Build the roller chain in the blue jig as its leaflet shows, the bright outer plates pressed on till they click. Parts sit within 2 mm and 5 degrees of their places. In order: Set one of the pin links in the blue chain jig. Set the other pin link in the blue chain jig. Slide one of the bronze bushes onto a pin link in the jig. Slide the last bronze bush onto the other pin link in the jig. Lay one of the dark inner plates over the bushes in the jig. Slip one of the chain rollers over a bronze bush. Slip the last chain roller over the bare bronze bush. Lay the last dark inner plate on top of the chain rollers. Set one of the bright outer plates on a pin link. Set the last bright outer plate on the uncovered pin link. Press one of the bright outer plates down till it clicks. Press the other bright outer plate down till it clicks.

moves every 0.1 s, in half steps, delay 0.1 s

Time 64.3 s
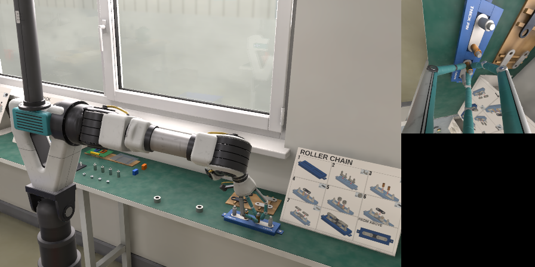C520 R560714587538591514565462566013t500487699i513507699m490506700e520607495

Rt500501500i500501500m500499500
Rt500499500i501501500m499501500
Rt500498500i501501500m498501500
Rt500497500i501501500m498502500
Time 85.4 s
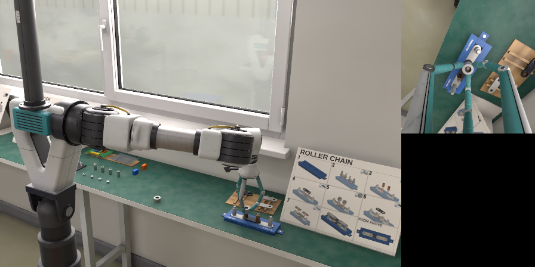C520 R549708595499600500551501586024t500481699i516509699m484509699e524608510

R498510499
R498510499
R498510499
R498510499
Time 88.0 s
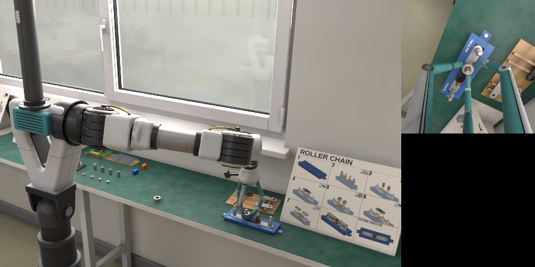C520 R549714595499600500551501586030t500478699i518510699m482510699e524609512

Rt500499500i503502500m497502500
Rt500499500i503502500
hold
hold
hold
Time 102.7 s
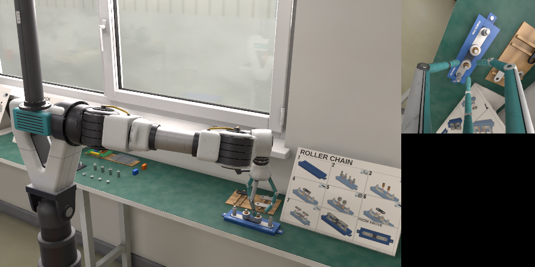C520 R560705590502600504551496586049t500469699i527515699m473516700e523607506

R479480624524494474500
R478494635521494477500
R480502640514494487500
R483508642505492494500
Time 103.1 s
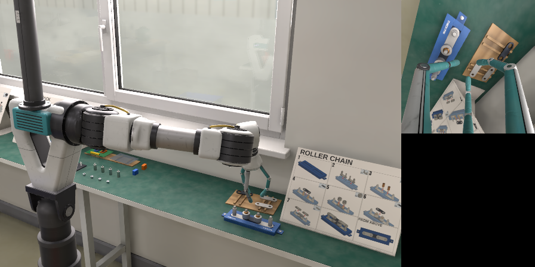C520 R557701611515597517546478586049t500469699i527515699m473516700e524607511

R487514644495492504500e507520649
R489520640487492512500e496518673
R492532624480494517500
R492544604479494519500
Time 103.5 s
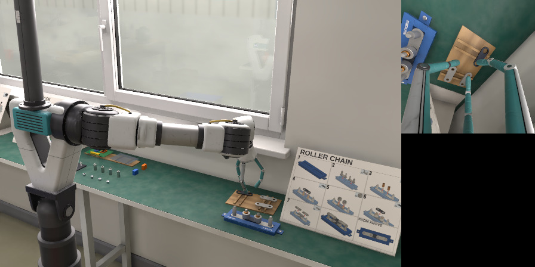C520 R555705635511598514543482589049t500469699i527515699m473516700e525611534

R491548565483496516500
R492542534487498512500
R495526509
hold
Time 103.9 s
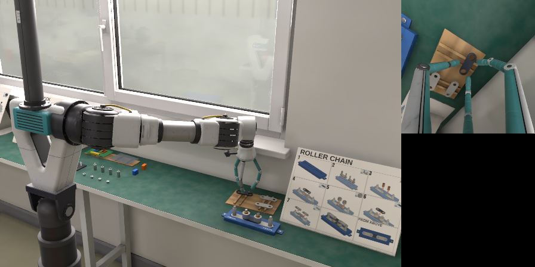C520 R553713646502600504542496591049t500469699i527515699m473516700e520615558

R498500499500500500500
hold
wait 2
R498506499
R500514500501498498500
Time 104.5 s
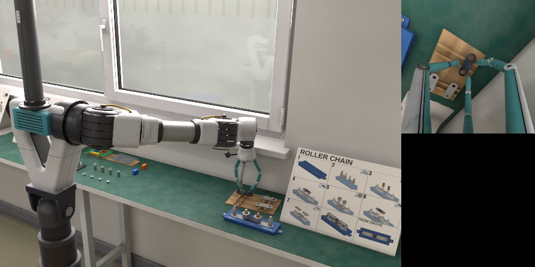C520 R554714646501600503542497591049t500469699i527515699m473516700e519616560

R499522502
R497522501
hold
R496504498
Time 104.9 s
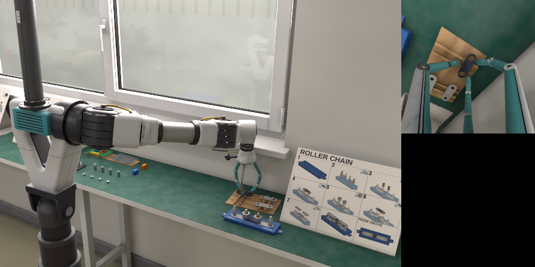C520 R554717646502600504541496591049t500469699i527515699m473516700e518618561

hold
hold
hold
Rt500507501i496498501m504498500
hold
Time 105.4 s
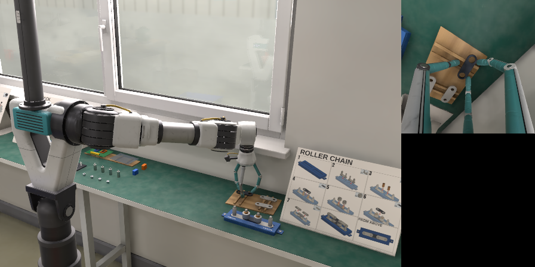C520 R554718646502600504541496591049t500469699i527515699m473516700e518619561

Rt500508500i497498500m503498500
Rt500506500
hold
Rt500505499i499500500
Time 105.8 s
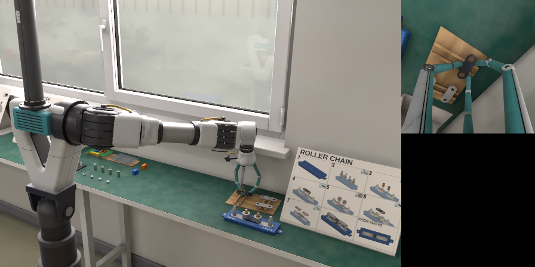C520 R554718646502600504541496591038t500478700i524514700m477514700e518619561

Rt500507498i499499500m500498500
Rt500508498i498498500m501497500
Rt500508497i498497499
Ri498495499m502495499
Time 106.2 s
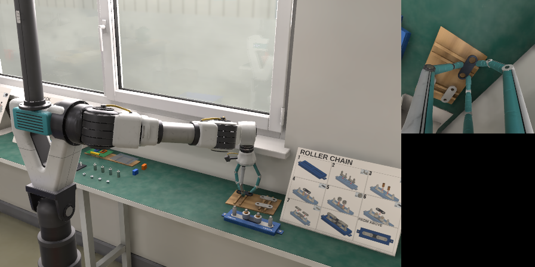C520 R554718646502600504541496591037t500480700i523515700m476515700e518619561

Rt500506498i498493499m502494499
hold
hold
R496484498
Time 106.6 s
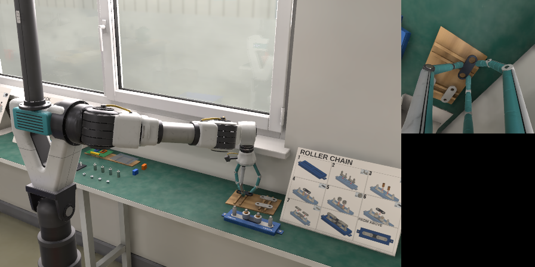C520 R554718646502600504541496591036t500480699i523514700m477514700e518619561

R496470498
R498446490501502498500
R498428477503504499500e517466462
R499424445505506498500e529460422
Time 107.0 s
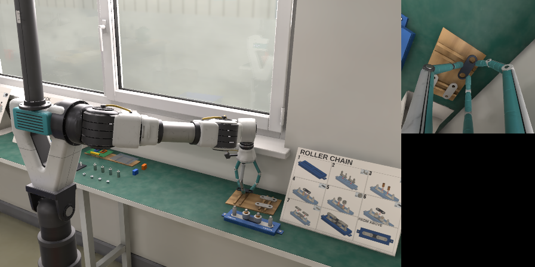C520 R554713646502600504542496591036t500480699i523514700m477514700e519617560

R499432414505506498500
R499450387506506496500
R499462376506508496500
R499476371505508498500
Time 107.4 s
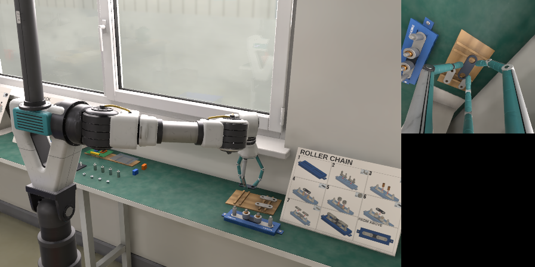C520 R555703632504600507545491589036t500480699i523514700m477514700e524611543

R499482371505508498500
R499490371505506498500
R498494373505506498500
R497504384505506498500
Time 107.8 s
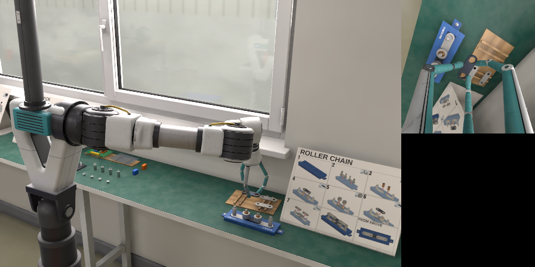C520 R556701610507599511548487587036t500480699i523514700m477514700e525608519

R498512402505504498500
R497522436503504499500
R498524465
R497518487
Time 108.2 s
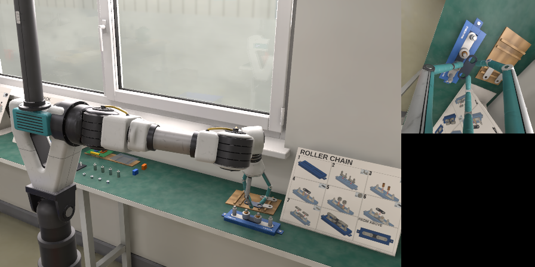C520 R556703595508599514551484585036t500480699i523514700m477514700e522606501

hold
hold
hold
hold
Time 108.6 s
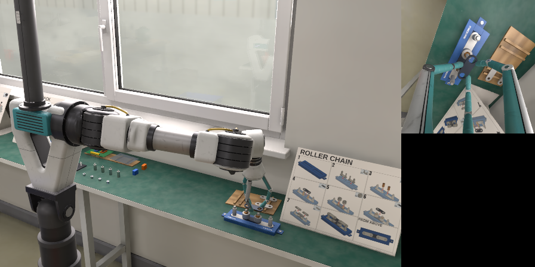C520 R556705594508599513551485585036t500480699i523514700m477514700e522606501

R496498498
R495500493501500498500
R492502489501498498500
R490504488
R491504491
R493508492
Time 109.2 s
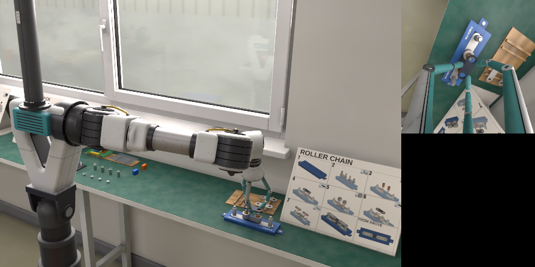C520 R555706593508599514550484585036t500480699i523514700m477514700e522606499

R495508493
R496508495
R496508498
R496508498
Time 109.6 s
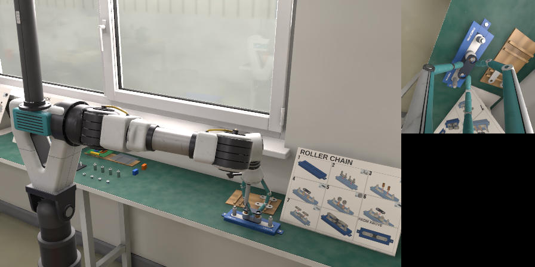C520 R555708592508599514550484585036t500480699i523514700m477514700e521606499

R496508498
hold
R498502499
hold
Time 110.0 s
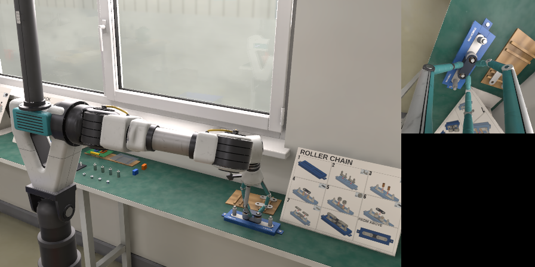C520 R555710592508599514550484585036t500480699i523514700m477514700e521607499

hold
hold
R497498501
R495498502
hold
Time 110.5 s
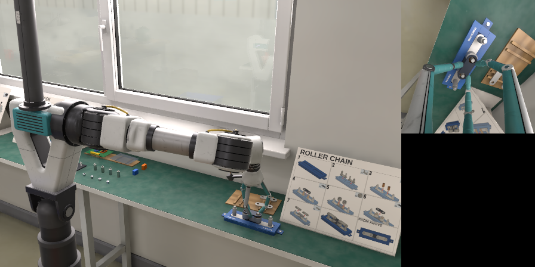C520 R555710592508599514550484585036t500480699i523514700m477514700e521607499

R494498499
R497498496
R497500496
R498500499
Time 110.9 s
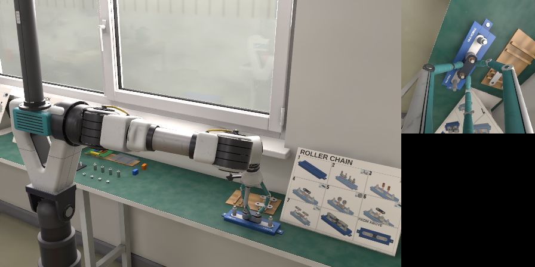C520 R554710592508599514550484585036t500480699i523514700m477514700e521607499

hold
hold
hold
Rt500500501i500499500m500499500
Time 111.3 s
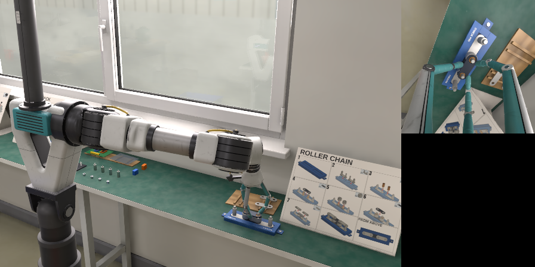C520 R555711592508599514550484585036t500480699i523514700m477514700e521607499

Rt500501500i500499500m500499500
Rt500501500i500500499m499500500
Rt500500499i501500500m499500500
Rt500499499i502501500m498501500
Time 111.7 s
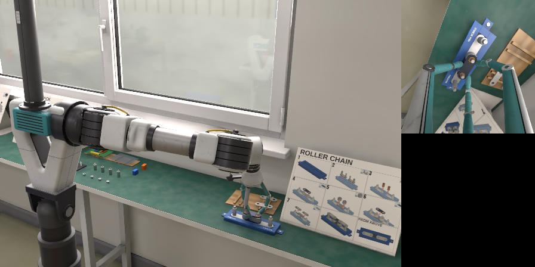C520 R555711592508599514550484585038t500478700i523514700m476514700e521607499

Rt500498499i503501500m498501500
Rt500497500i503501500m497502500
Rt500492500i505502500m496502500
Ri502501500m498501500
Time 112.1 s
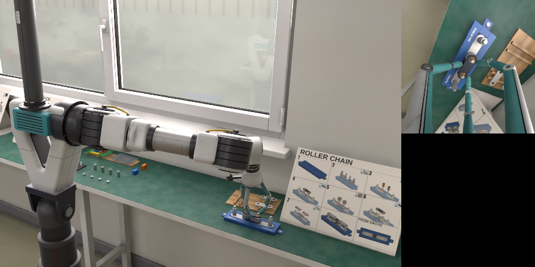C520 R555711592508599514550484585043t500476699i526516700m474515700e521607499

Rt500495500m500500499
R498490499i499499500
R498478499
R503460508500498500500
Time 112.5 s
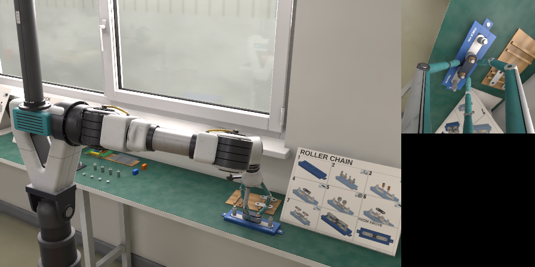C520 R555711592508599514550484585051t500469699i528517700m473516699e521607499

R511444522497498501500
R527446548494496504500e516496556
R545466579490494506500
R559488604487492507500
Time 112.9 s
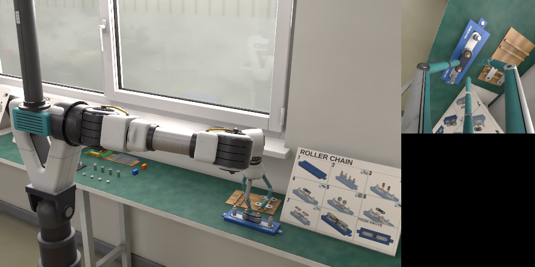C520 R557703595507599513549485586050t500469699i527516700m473516699e522606502

R567508615486490506500
R559526604486490506500
R544546581488492505500
R528556550492494503500
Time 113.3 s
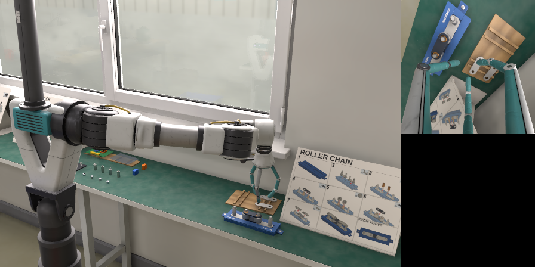C520 R567704613502600505545494589050t500469699i527516700m473516699e526609528

R514552525495496502500e489526573
R504536509e493516544
hold
hold
